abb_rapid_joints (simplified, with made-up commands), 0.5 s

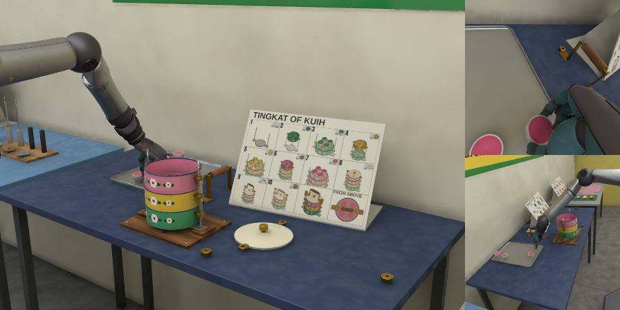R joints 8 87 37 55 87 -44 -65, 741 70 56, 8 24 -97, 64 -76 -13, 22, tips 15 21 124, 15 73 126, 6 43 68, -10 40 60, -21 40 55. Torso joints 836. Base. Camera -484 -1198 659, 76 58 -30, 61 -80 -1
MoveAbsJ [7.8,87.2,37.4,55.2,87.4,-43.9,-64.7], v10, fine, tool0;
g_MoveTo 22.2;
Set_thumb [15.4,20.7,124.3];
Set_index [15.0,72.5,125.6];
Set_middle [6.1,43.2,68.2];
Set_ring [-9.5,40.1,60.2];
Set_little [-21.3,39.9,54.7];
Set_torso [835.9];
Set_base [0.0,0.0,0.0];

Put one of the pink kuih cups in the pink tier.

MoveAbsJ [22.0,68.4,39.0,79.1,88.0,-42.8,-64.0], v300, fine, tool0;
g_MoveTo 7.3;
Set_thumb [15.4,31.7,122.3];
Set_index [16.3,60.3,123.4];
Set_middle [6.1,43.2,64.2];
Set_ring [-9.5,41.1,57.4];
Set_little [-21.1,41.4,52.1];
